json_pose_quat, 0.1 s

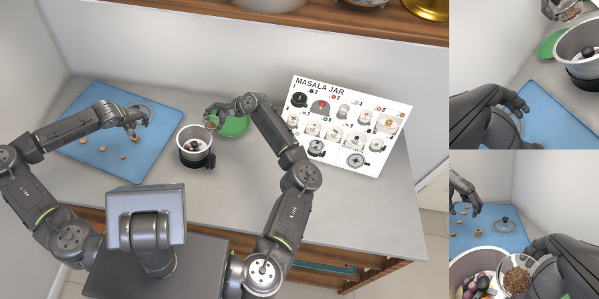R 609 3 161, -35 36 -86, 72 69 0, 51, tips 12 7 104, 20 72 105, 5 69 105, -8 35 47, -18 35 43. L 544 254 140, 0 0 -100, -94 33 1, 44, tips 13 -11 105, 20 -68 105, 5 -68 105, -8 -34 55, -18 -33 50. Base. Camera -95 -127 1082, 55 6 -83, 18 -98 5
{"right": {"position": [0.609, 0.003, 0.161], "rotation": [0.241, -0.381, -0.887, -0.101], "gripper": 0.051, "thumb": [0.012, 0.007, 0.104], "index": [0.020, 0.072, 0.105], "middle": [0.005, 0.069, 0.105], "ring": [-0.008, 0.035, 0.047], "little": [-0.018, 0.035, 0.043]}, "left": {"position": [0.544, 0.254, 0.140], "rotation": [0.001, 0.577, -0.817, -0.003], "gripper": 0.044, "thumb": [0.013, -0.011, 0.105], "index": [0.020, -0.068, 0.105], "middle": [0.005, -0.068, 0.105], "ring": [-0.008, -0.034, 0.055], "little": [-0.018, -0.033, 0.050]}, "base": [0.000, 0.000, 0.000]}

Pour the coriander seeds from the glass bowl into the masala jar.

{"right": {"position": [0.622, 0.040, 0.155], "rotation": [0.240, -0.363, -0.895, -0.098], "gripper": 0.036, "thumb": [0.014, 0.022, 0.103], "index": [0.019, 0.065, 0.105], "middle": [0.005, 0.062, 0.104], "ring": [-0.008, 0.036, 0.047]}, "left": {"position": [0.544, 0.254, 0.139], "gripper": 0.045, "index": [0.020, -0.067, 0.105], "little": [-0.017, -0.033, 0.050]}, "base": [0.000, 0.000, -0.001]}
